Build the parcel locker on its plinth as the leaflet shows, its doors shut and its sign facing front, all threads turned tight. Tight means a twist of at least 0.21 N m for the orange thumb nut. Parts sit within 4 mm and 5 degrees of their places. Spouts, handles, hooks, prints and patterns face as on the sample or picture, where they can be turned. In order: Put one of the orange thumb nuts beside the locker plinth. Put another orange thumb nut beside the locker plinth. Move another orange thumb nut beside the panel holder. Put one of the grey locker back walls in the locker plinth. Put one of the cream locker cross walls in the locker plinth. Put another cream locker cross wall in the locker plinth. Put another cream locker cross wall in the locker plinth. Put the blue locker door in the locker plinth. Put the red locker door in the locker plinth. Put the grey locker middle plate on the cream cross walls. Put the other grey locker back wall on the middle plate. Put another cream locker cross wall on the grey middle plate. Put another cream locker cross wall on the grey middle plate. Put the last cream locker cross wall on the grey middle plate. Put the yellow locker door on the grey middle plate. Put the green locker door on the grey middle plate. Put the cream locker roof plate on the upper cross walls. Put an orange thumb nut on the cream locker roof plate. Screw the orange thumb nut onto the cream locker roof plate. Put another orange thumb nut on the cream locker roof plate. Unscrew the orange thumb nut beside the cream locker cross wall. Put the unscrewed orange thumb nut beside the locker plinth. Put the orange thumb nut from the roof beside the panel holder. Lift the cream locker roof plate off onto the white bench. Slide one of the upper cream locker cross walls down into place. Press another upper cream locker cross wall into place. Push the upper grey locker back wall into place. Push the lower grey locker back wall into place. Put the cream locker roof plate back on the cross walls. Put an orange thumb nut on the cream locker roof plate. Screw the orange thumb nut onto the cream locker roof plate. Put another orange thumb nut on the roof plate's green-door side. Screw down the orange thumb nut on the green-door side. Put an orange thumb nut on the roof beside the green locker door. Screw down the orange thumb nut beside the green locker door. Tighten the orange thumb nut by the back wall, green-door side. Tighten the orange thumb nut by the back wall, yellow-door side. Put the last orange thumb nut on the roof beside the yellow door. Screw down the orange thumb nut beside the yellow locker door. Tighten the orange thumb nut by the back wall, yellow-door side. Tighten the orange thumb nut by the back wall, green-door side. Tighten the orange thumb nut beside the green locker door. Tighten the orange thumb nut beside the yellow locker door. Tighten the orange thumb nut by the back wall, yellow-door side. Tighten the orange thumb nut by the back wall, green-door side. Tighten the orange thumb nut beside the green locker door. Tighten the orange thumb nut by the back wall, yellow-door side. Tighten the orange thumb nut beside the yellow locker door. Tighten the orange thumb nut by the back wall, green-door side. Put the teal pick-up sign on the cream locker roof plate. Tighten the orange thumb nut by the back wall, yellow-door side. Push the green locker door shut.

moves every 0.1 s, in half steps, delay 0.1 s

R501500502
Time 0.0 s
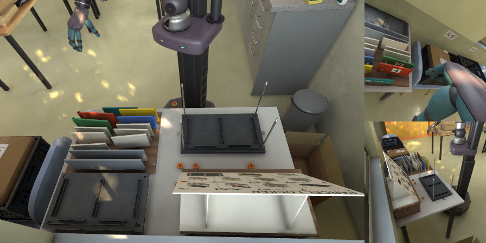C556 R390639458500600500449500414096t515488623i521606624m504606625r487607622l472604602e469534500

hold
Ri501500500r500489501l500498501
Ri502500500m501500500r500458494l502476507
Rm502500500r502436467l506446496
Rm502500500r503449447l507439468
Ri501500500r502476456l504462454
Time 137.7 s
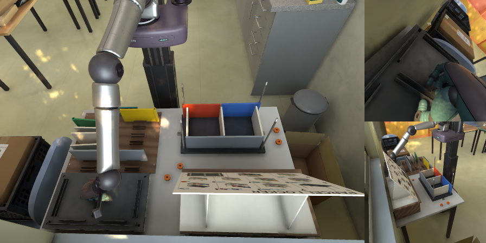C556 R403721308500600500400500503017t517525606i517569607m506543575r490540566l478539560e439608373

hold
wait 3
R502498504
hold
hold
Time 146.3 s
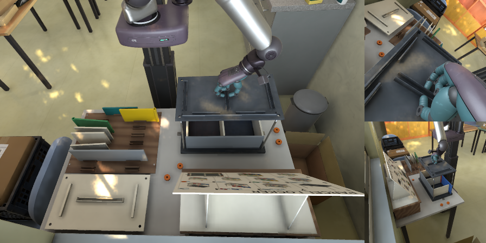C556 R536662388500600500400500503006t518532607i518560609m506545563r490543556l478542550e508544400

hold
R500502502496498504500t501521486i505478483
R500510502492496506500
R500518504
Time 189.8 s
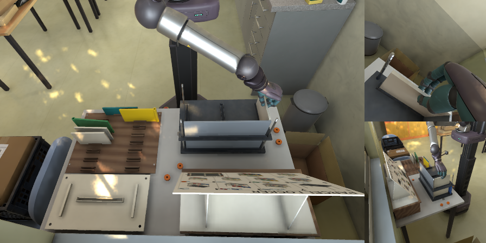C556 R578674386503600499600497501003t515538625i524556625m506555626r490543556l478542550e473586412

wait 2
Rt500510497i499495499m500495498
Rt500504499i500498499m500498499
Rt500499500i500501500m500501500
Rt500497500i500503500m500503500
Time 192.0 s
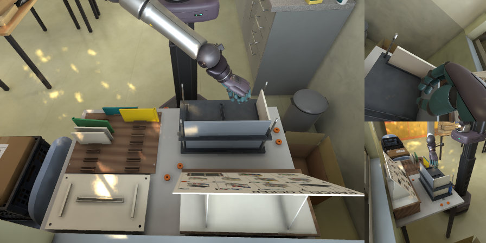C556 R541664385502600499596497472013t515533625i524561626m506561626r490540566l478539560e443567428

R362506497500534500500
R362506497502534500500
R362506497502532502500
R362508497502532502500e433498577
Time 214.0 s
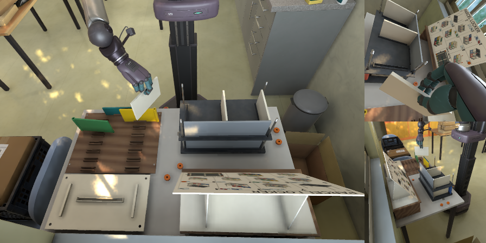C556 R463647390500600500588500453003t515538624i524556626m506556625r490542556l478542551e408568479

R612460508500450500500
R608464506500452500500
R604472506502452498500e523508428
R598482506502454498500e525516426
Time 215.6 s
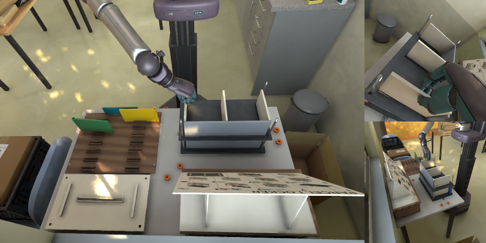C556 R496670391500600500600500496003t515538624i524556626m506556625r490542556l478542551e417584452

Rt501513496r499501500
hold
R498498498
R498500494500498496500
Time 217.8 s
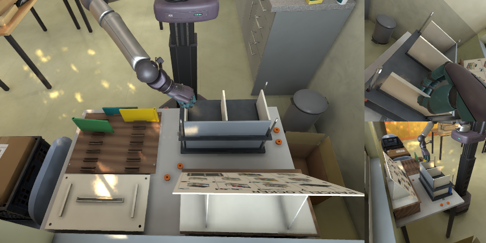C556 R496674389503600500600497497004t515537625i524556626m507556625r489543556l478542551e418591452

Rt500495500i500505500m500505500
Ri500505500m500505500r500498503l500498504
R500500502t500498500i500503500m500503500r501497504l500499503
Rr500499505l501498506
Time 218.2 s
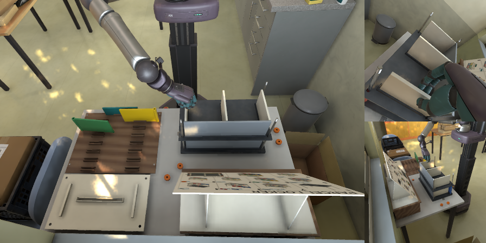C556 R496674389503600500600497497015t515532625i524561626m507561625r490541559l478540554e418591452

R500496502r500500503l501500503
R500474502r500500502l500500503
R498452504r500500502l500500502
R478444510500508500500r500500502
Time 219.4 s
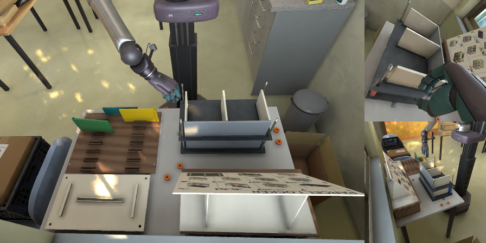C556 R479669396503600499590497457014t515532625i524561626m507561625r490540566l479539559e409578472

R442526525502546502500
R442528525502546500500
R438530525500548500500
R438532525500548502500
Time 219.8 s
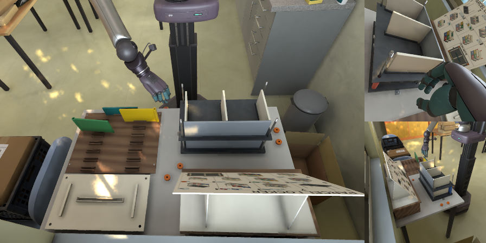C556 R468674399502600500575498434014t515532625i524561626m507561625r490540566l478539560e408572478

R438532525500548502500
R440532525500546502500
R442534525500546502500
R442534525500546502500
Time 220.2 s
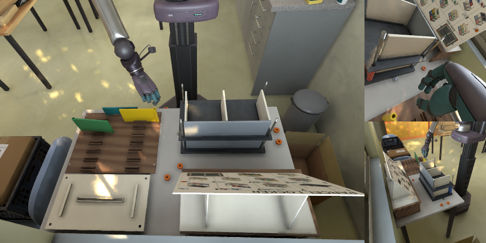C556 R458679403502600499554499416014t515532625i524561626m507561625r490540566l478539560e410563477

R442534525500546500500
R442534523502548500500
R440536523502548502500e533472439
R442536523502548502500e531482439
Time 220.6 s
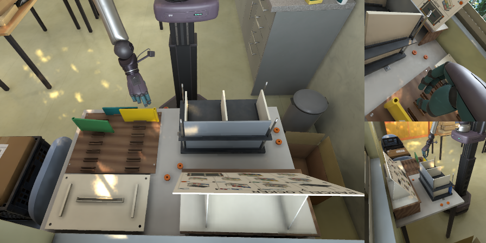C556 R448686407502600500529499404014t515532625i524561626m507561625r490540566l478539560e415557469

R444538521500546504500
R448542521500544502500
R450546521500540502500
R458550519500528502500
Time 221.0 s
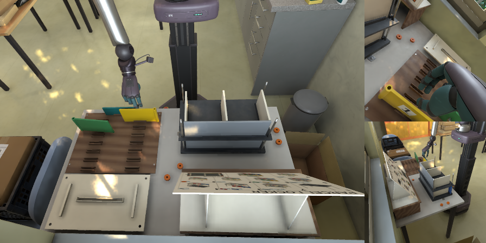C556 R438693410501600500503500400014t515532625i524561626m507561625r490540566l478539560e418558462

R468548515
R482534510
R492518506
hold
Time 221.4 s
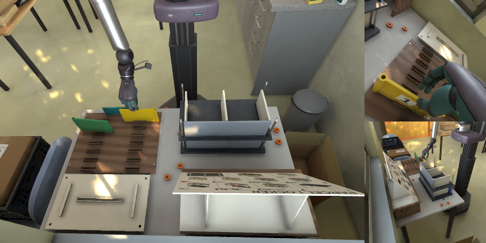C556 R434699412500600500497500400014t515532625i524561626m507561625r490540566l478539560e416564461

hold
hold
R504510502502500500500
R504520502
R504528502
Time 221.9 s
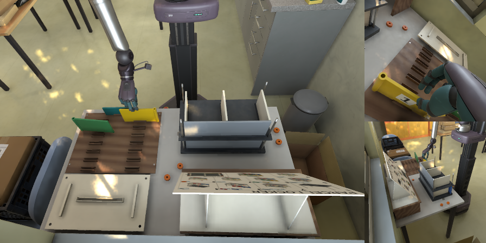C556 R434700412500600500497500400014t515532625i524561626m507561625r490540566l478539560e416565460

R502526502
R502524502
R502522502
R502516500
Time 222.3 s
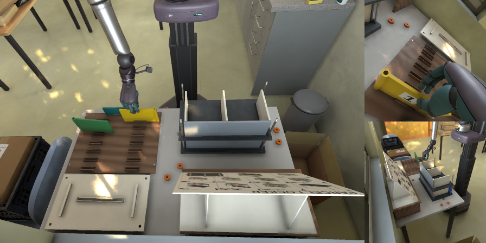C556 R434705412500600501497501400014t515532625i524561626m507561625r490540566l478539560e415569459

hold
R502502502
hold
hold
Rt500506500i500494500m500495500
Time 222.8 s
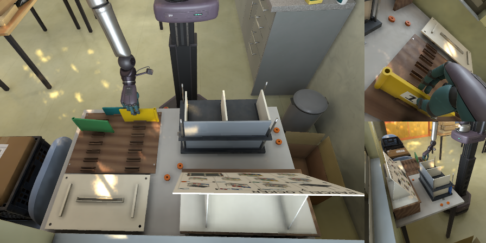C556 R434707412500600501497501400014t515532625i524561626m507561625r490540566l478539560e415571459

hold
Rt500506500i500493500m500495500
Rt500504500i500493500m500495500
R502484502t500501499i499499499m500494500
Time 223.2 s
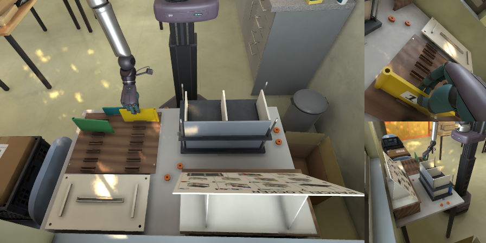C556 R434707412500600501497501400005t515536625i525556627m507556626r490540566l478539560e415571459

R502458502t501507498i499496498m500498499
R500424502t501513496i498495498m499497498r500501498l500501498
R500392500t502518494i499493498m499496497r500500497l501500497
R502372502i498492497m499494496l501501497
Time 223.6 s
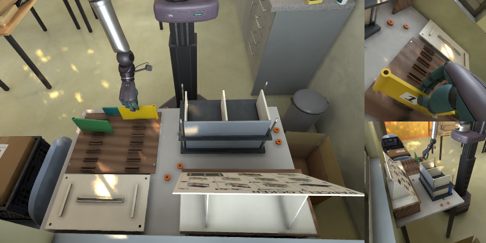C556 R434696412500600501497501400003t514537625i524555626m506556626r490540564l478539558e417561461

R502364502m499493496r500500497l501501497
R508362502r500500497
R516364502l500500498
R532366503r500500497l500500498
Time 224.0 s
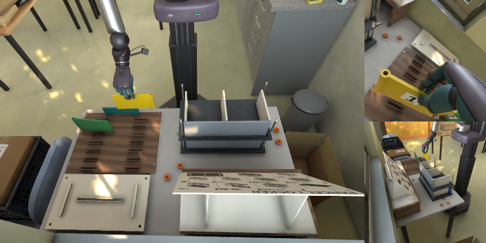C556 R435674412500600501497501400003t514538625i524555626m506556625r490540561l479540555e424539469

R548372503
R566382501r500501497l500501498
R584392502500500498500
R598404500500500496500
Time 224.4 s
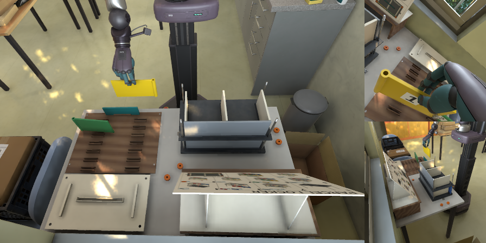C556 R444653412500600500497500400003t514538625i524555626m506556625r490541558l478541553e439521476

R608414500r500501499l500501498
R614426502500500494500
R620436502500500494500
R626446502500500494500t502514495r499501499
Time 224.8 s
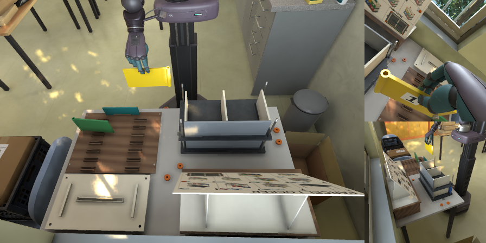C556 R463640412503600501496501400003t514538625i524555626m506556625r490542557l478542551e457510479

R628452500500500494500
R630458501498500494500
R632464501498500494500
R630468503e594480514
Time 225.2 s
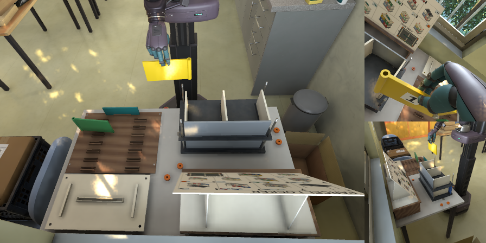C556 R485632412505600500496500400003t514538625i524555626m506556625r490542556l478542551e476503480

R628472502500500496500e582486516
R624476500500500494500e566492513
R620480500e556496509
R618482500500500494500e550498505
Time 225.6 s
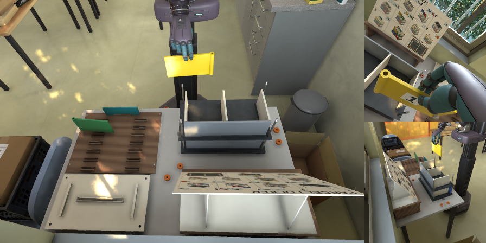C556 R504629412507600500497500400003t514538625i524555626m506556625r490542556l478542551e486501482

R622484502500500494500
R626488502500500494500
R628494502500500494500
R626500504500500494500
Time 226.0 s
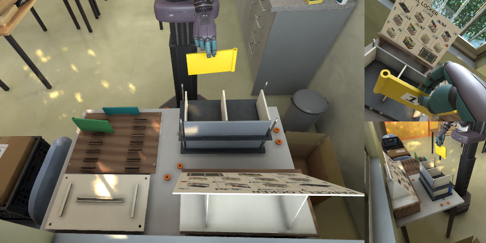C556 R527627411510599500497500400003t514538625i524555626m506556625r490542556l478542551e495501481

R624510504500500494500
R620520502500500494500
R610538502
R594554502500500496500
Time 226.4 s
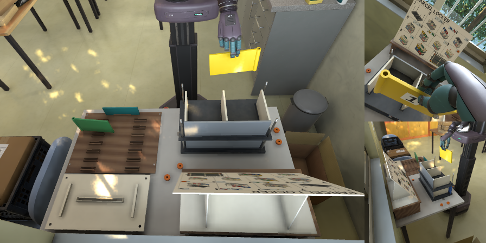C556 R546629412513599500497500400003t514538625i524555626m506556625r490542556l478542551e500503474

R566566503
R540566503
R518546502
hold
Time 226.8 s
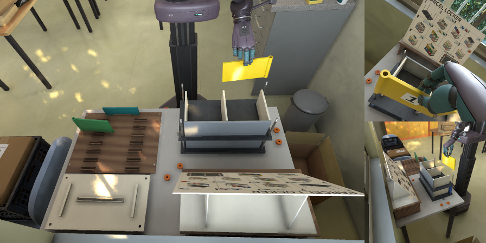C556 R557641411514599500497501400003t514538625i524555626m506556625r490542556l478542551e511512457

hold
hold
hold
hold
hold
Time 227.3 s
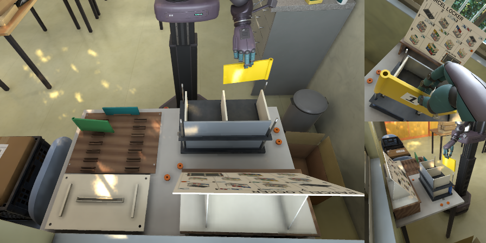C556 R558641412514599500497500400003t514538625i524555626m506556625r490542556l478542551e511512456

R496498502
R494500502
R492500502
hold
hold
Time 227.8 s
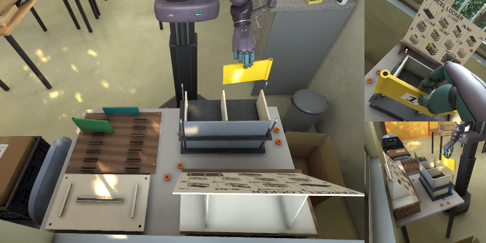C556 R557642411514599500497500400003t514538625i524555626m506556625r490542556l478542551e511512456

hold
R498500504498502498500
R498504504496506496500
R498506506494508492500
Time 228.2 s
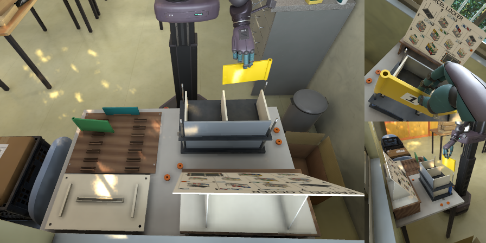C556 R557642412515599499496500400003t514538625i524555626m506556625r490542556l478542551e511513456

R500508504494508492500
R500508504494506492500
R500508504496504494500
R498510504
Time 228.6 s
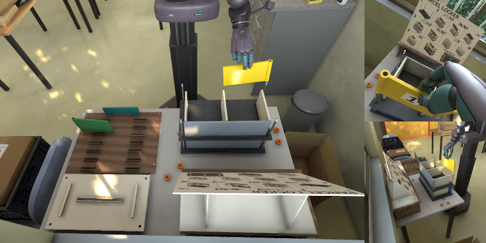C556 R558644412519598495492497400003t514538625i524555626m506556625r490542556l478542551e512514453

R496510504
R498510502
R498508502
R500506502
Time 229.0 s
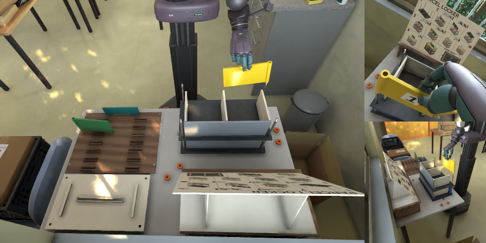C556 R558646412520598495491497400003t514538625i524555626m506556625r490542556l478542551e513516451

R502504502
R504502502500502504500
R506498502500502508500
R510494500500500512500
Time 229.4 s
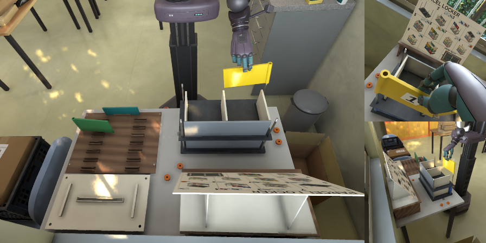C556 R558646412518598495491497400003t514538625i524555626m506556625r490542556l478542551e514517451

R512492502500500514500
hold
R504496502500500506500
hold
